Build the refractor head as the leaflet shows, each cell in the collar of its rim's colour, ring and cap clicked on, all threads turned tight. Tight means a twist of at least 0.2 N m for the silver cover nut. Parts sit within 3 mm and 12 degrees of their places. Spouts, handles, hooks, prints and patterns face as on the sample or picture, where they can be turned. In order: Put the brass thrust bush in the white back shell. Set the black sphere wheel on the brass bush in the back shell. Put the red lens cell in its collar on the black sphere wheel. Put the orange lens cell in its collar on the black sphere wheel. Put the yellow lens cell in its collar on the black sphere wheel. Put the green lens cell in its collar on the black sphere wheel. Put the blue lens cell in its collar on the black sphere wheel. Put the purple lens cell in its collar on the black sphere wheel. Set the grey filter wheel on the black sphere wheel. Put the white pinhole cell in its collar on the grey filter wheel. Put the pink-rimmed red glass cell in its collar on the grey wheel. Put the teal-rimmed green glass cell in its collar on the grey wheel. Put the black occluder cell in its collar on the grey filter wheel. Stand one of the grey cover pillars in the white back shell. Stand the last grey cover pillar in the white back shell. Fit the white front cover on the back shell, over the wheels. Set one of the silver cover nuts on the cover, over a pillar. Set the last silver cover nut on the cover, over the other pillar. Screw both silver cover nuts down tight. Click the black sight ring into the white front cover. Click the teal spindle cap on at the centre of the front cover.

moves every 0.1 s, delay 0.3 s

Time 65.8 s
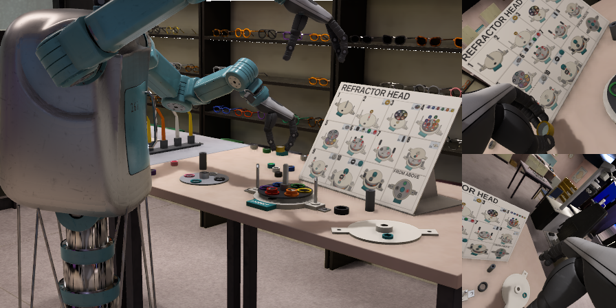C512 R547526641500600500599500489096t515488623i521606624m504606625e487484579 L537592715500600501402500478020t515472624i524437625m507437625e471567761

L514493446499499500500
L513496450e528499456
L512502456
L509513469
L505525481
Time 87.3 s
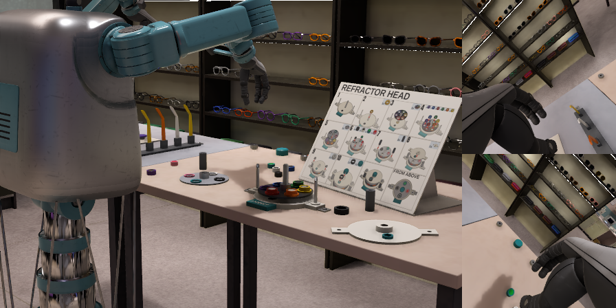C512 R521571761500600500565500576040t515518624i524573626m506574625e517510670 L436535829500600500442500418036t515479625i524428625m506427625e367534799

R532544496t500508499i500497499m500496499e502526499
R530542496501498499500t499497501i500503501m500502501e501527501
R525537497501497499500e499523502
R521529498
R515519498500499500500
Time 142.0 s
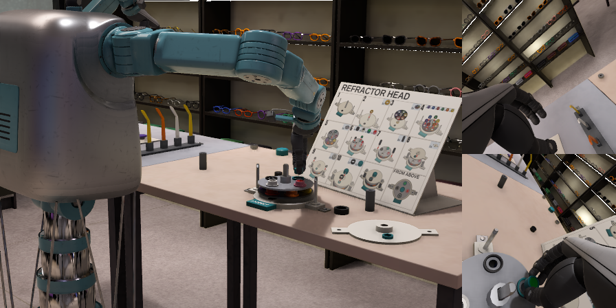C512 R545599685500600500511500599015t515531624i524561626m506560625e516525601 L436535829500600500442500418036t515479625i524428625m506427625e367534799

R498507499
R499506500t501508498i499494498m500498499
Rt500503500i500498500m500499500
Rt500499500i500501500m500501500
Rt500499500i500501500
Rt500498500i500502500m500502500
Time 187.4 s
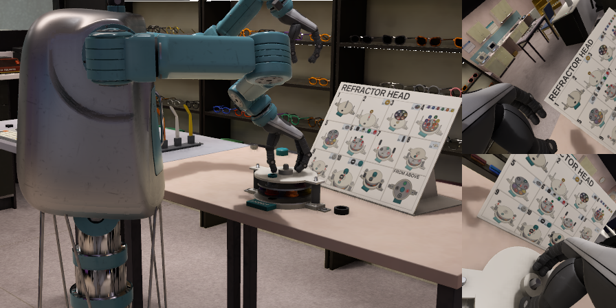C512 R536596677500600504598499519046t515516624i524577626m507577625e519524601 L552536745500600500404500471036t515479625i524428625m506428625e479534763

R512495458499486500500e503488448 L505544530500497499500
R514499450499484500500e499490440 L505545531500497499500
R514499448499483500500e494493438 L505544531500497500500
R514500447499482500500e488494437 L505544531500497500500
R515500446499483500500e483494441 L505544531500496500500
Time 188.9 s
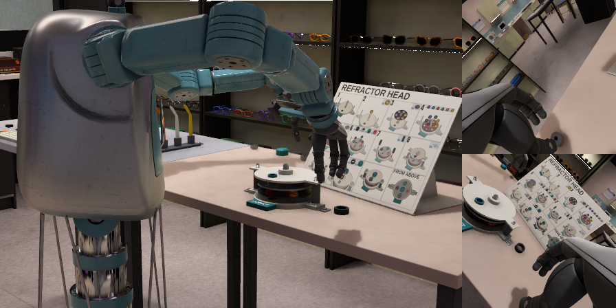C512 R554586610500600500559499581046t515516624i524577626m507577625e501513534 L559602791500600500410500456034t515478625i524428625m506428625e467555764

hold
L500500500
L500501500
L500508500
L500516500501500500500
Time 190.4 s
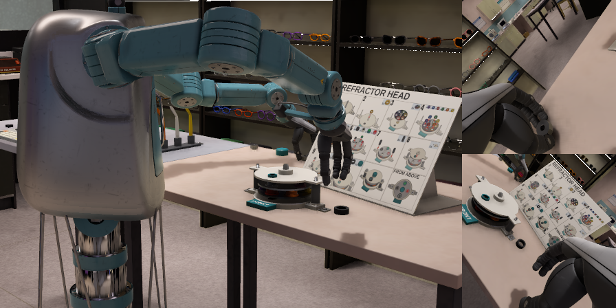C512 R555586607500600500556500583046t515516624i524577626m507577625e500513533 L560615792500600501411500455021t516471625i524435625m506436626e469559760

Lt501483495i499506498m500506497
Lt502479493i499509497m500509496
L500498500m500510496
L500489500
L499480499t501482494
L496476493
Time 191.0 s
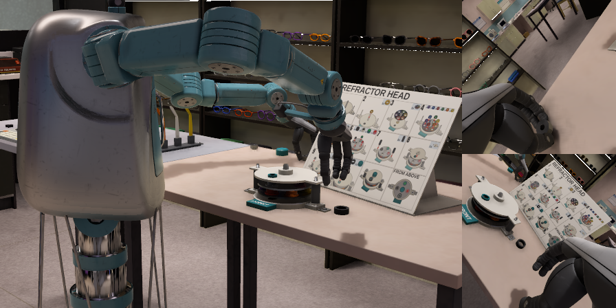C512 R555586607500600500556500583046t515516624i524577626m507577625e500513533 L560615792500600501411500455017t516469624i524436625m506437625e469558760

L492477485e484493512
L486483472
L480489462
L477491455
L476491452
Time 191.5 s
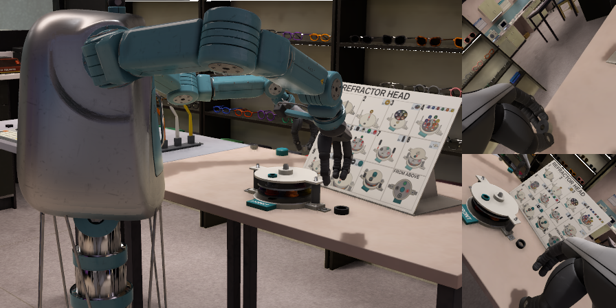C512 R555586607500600500556499583046t515516624i524577626m507577625e500513533 L557604788500600501411501455017t516469624i524436625m507437625e462556766

L476491450
L478491449
L481490449
L485490448499500501500
L489488447
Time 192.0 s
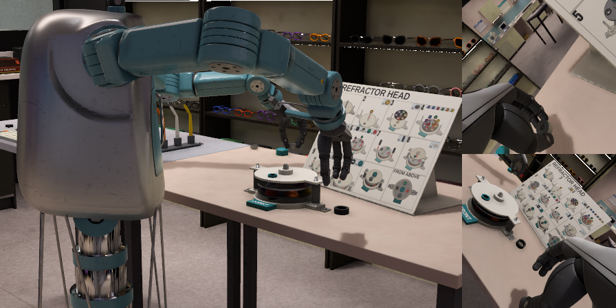C512 R555586607500600500556500583046t515516624i524577626m507577625e500513533 L545599763501600501411501455017t516469624i524436625m507437625e451556770

L493486447e520510487
L498487446
L501490446
R500501499 L504493445
L507495446
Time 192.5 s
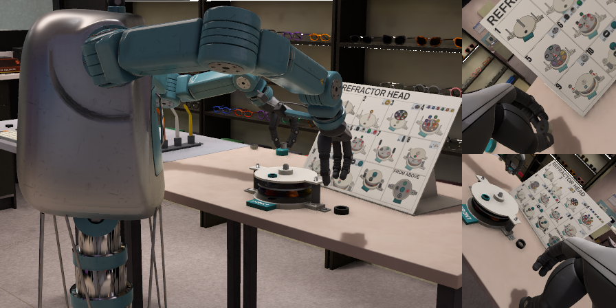C512 R555586607500600500556500583046t515516624i524577626m507577625e500513533 L538593735500600501411501455017t516469624i524436625m507437625e458562764

L509494446
L510493446
L511493446499501500500e534502461
L512493446e532498460
L513495447
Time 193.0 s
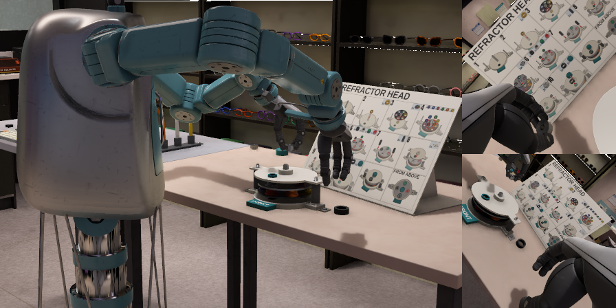C512 R555586607500600500556500583046t515516624i524577626m507577625e500513533 L541589706500600500411500455017t516469624i524436625m507437625e477569745

L513499447
L513503450e522492461
L512507454e522484470
L511509460e519481477
L509510468e515483481
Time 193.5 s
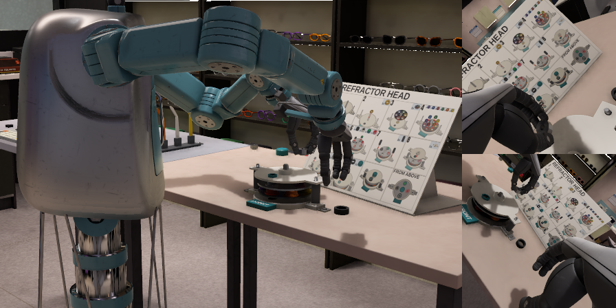C512 R555586607500600500556500583046t515516624i524577626m507577625e500513533 L547587677500600500410500456017t516469624i524436625m507437625e491567722

L506510479e508490487
L503509488
L501505495
hold
hold
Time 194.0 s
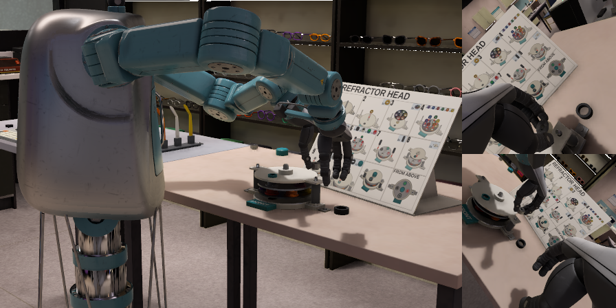C512 R555586607500600500556500583046t515516624i524577626m507577625e500513533 L552592660500600500410500456017t516469624i524436625m507437625e498560713

L500500500
L500501500
L500505500
L499508500501500500500
L499508500
L500506500
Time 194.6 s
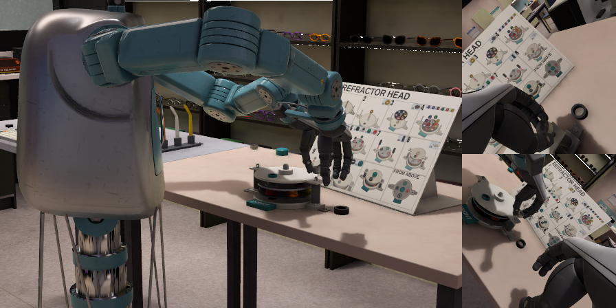C512 R555586607500600500556500583046t515516624i524577626m507577625e500513533 L552593659500600500410500456017t516469624i524436625m507437625e497561713

L500504500
hold
Lt503481494
hold
L500501500500501500500
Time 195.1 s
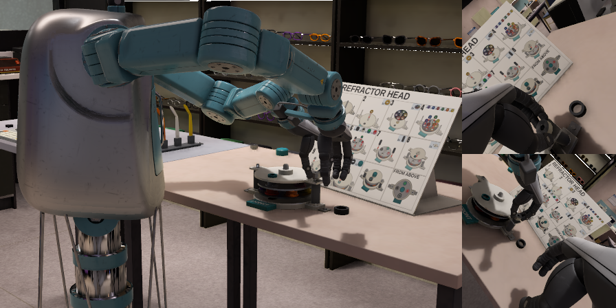C512 R555586607500600500556500583046t515516624i524577626m507577625e500513533 L552596660500600500410501456017t515469624i524436625m507437625e496562713

L500501500500508500500
L500501500500517500500
L500501500500529501500
L500501499500539501500e495493535
L500501499499548500500
L499501499499553500500
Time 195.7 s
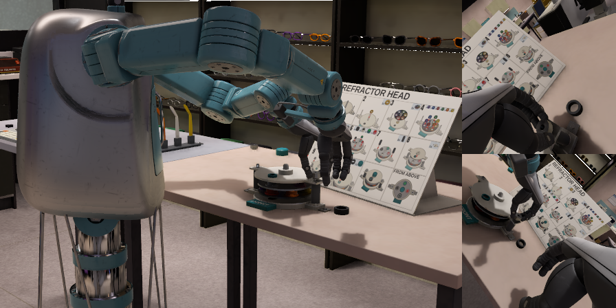C512 R555586607500600500556500583046t515516624i524577626m507577625e500513533 L552596660500600501404501472017t517469624i524436625m506437625e496562716

L499500499499554500500
R500500500 L499501499499553500500t500482494
L499500499499549500500
L499500498499544500500
L499500498500535500500
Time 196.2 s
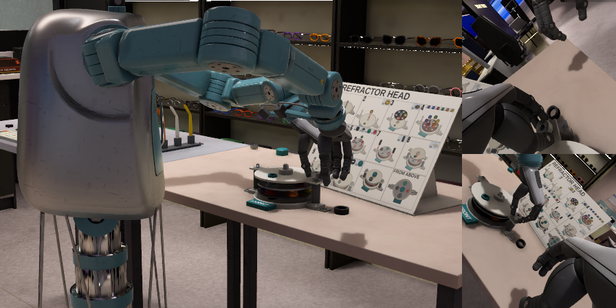C512 R555586607500600500556500583046t515516624i524577626m507577625e500513533 L552597660500600501418500558017t517469624i524436625m506437625e493557734

L499500498500526500500t501485495i499507498m499508497
L499500498500515500500t500494498i500503499m500503499
Lt501500500i500499500m500499500
Lt500501500i500498500m501498500
Lt500501500i500497500m500498500
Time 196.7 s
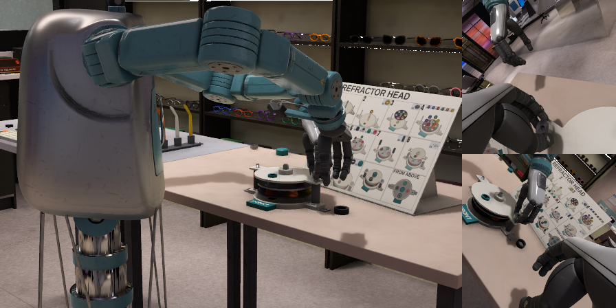C512 R555586607500600500556500583046t515516624i524577626m507577625e500513533 L552597660501600500471500596018t515470624i524436625m506437625e496552733

Lt500501500i500497500m500497500
L499500500t500505500i500495501m500495500
Lt500507500i500494501m500494500
Li500496500
Lt500503500
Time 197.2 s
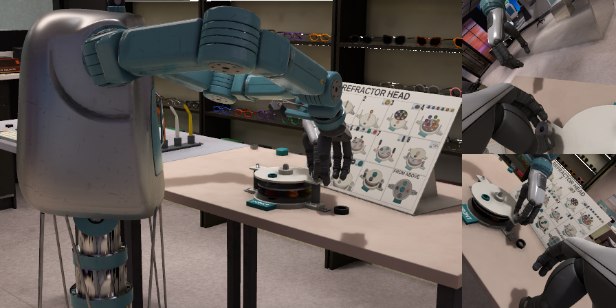C512 R555586607500600500556500583046t515516624i524577626m507577625e500513533 L552597659501600500472500596026t515473625i524432625m506433625e496552733

hold
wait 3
L500490500
L499480503500499500500
L496477512500496500500
L492480523500492501500
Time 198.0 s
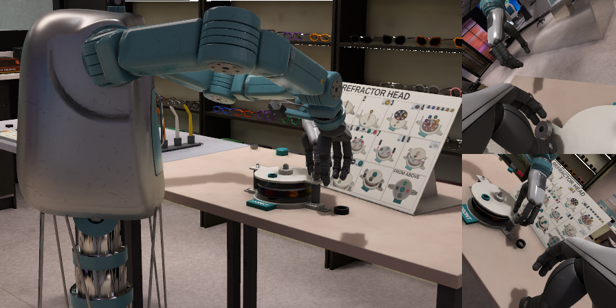C512 R555586607500600500556500583046t515516624i524577626m507577625e500513533 L552596660501600500472500596035t515479625i524428625m506428625e496552733

L488488534500488501500e482493535
L485496542500485500500e474495541
L483501548500483500500
L482504552500482500500
L483505553500482500500
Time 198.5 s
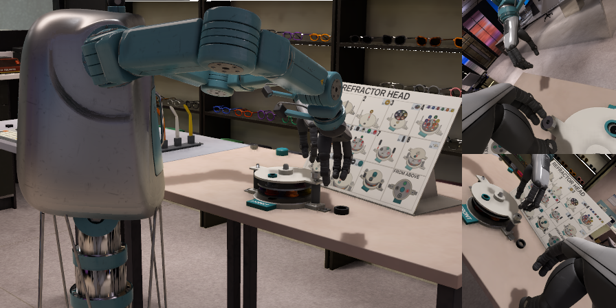C512 R555586607500600500556499583046t515516624i524577626m507577625e500513533 L548587671501600500458500591035t515479625i524428625m506428625e489548747

L484506553500482501500
L485506553500482501500
L485506553500482501500
L486506553500482500500
L486506554500482500500
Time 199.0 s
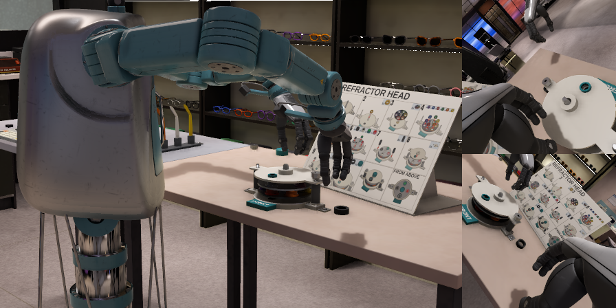C512 R555586607500600500556499583046t515516624i524577626m507577625e500513533 L539589699500600500431500572035t515479625i524428625m506428625e468546767

L487506554500481500500
L488506554500481501500
L489506554500482501500
L490506554500482500500
L490506554501482500500
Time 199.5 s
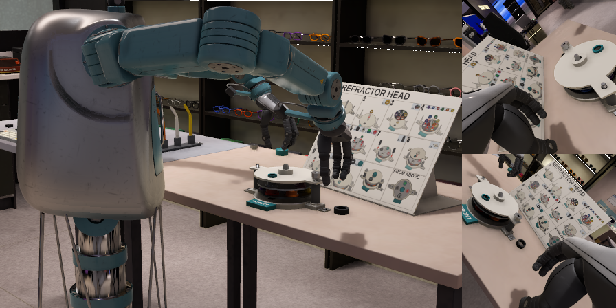C512 R555586607500600500556499583046t515516624i524577626m507577625e500513533 L533592725501600500412501548035t515479625i524428625m506428625e450540775

L490506555501481500500
L491506555500481500500
L492506555500482500500
L493506555500482500500
L493506555500482500500
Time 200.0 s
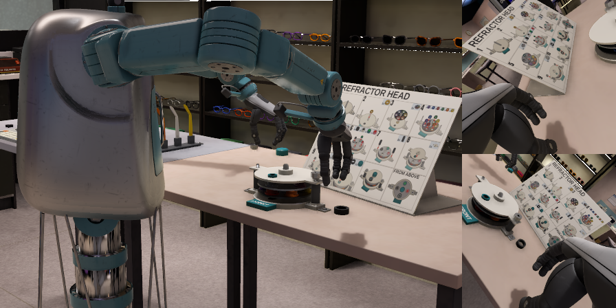C512 R555586607500600500556499583046t515516624i524577626m507577625e500513533 L527595757500600500401500512035t515479625i524428625m506428625e434529779

L494506555501481500500
L495506555501481500500
L496506555500482500500
L497505555500482500500
L497506555501482500500
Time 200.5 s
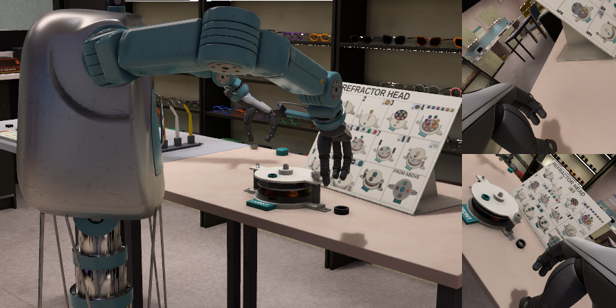C512 R555586607500600500556499583046t515516624i524577626m507577625e500513533 L523599786500600500403500478035t515479625i524428625m506428625e431527779

L497506555501481500500
L499506554501481500500e520513498
L500505553501482500500
L501504546501485500500
L500505537501488500500
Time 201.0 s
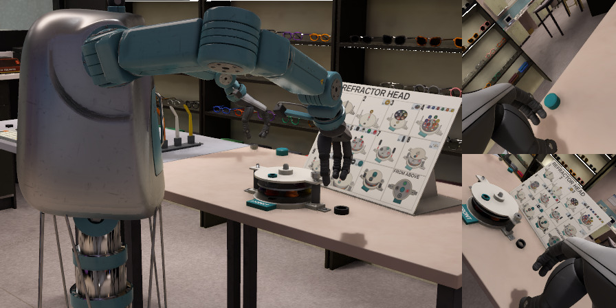C512 R555586607500600500556500583046t515516624i524577626m507577625e500513533 L522602816500600499416500446035t515479625i524428625m506428625e437532779

L501503526501492500500
L501501516501495500500
L501501507
L501500502500499500500
hold
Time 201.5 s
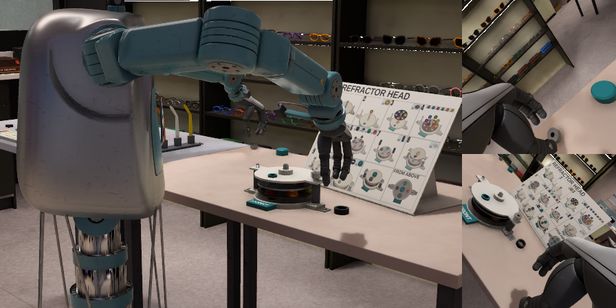C512 R555586607500600500556500583046t515516624i524577626m507577625e500513533 L522604836501600500430500429035t515479625i524428625m506428625e449539776

hold
L500508499501500501500
L499516499
L499522499
L500522499t500496500i499502500m500503500
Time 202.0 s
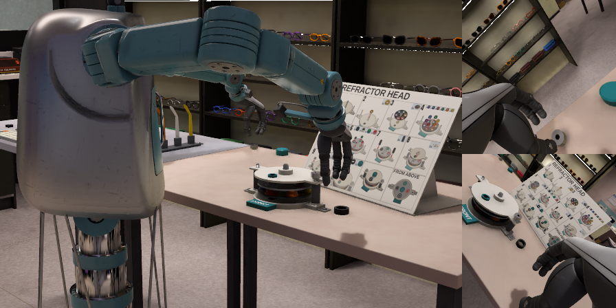C512 R555586607500600500556500583046t515516624i524577626m507577625e500513533 L522604837501600500431500427035t515479625i524428625m506428625e450539776

L500517499t500493500i499504500m500505500
L500511500
L500505501t500494500i500504501m500505500
Lt500495500i500503500m500505500
Lt500495500i500504500m500505500
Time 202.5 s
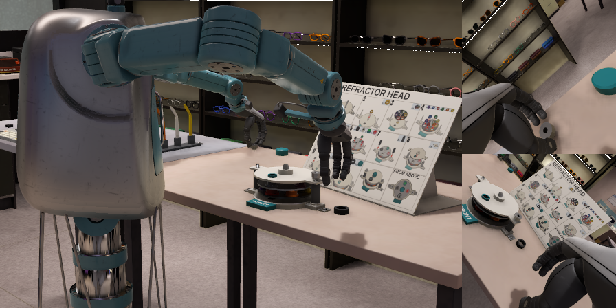C512 R555586607500600500556500583046t515516624i524577626m507577625e500513533 L522614836500600500431500427028t515474625i523431625m506432625e453544773

Lt500500499i500506500m501500500
Lt500498499i501500500m500501499
Lt500491497i500502499m500504498
Lt501484496i499504498m499507498
Lt501484496i499506498
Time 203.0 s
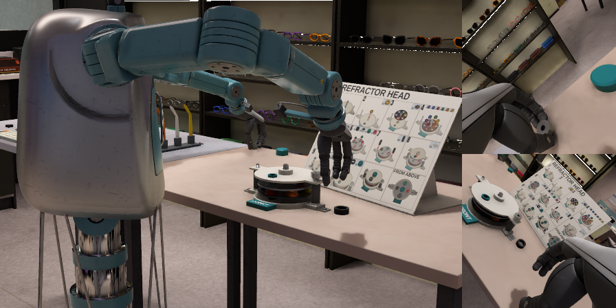C512 R555586607500600500556500583046t515516624i524577626m507577625e500513533 L522615837500600500431500427021t515471625i524435626m506436626e454545773

L500498500t501486496m500507497
L500490500i499507498m500508497
L500480498
L500476492500502500500
L500477482500505500500
